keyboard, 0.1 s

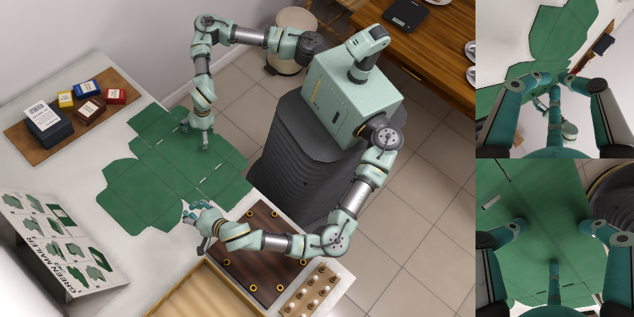R 24 1474 936, -1 100 -2, 98 1 -21, 86, tips 0 -52 146, 40 23 146, -47 26 146. L 6 1368 575, -57 61 55, -82 -37 -43, 12, tips 0 14 147, 12 -7 146, -12 -7 146. Base. Camera 1489, 10 86 49, 99 -11 0

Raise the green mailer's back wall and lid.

R> f1 k3 j2 thumb 0 -2 1 index 1 0 1 middle -1 1 0 L> f4
